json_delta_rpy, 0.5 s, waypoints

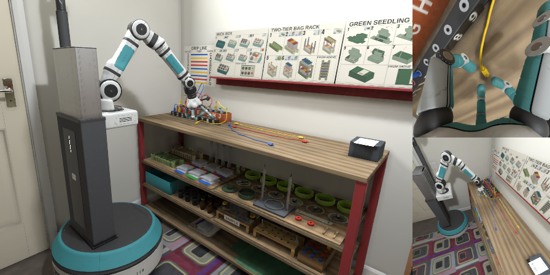R 610 -116 828, 34 0 -94, -93 15 -34, 40, tips 0 -28 133, 113 -37 129, 16 23 133, -17 23 133, -113 -36 129. Base. Camera -623 -1312 1173, 71 65 -27, 68 -74 2

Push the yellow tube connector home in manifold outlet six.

{"arm": {"position": {"x": 11.1, "y": -1.8, "z": -12.1}, "rotation": {"roll": 0.0, "pitch": -0.1, "yaw": 0.0}, "thumb": {"thumb_x": 0.0, "thumb_y": 0.1, "thumb_z": 0.0}, "index": {"index_x": 0.0, "index_y": -0.1, "index_z": -0.1}, "middle": {"middle_x": 0.3, "middle_y": 0.4, "middle_z": 0.0}, "ring": {"ring_x": 0.0, "ring_y": 0.7, "ring_z": 0.1}, "little": {"little_x": 0.7, "little_y": 0.1, "little_z": -0.2}}}
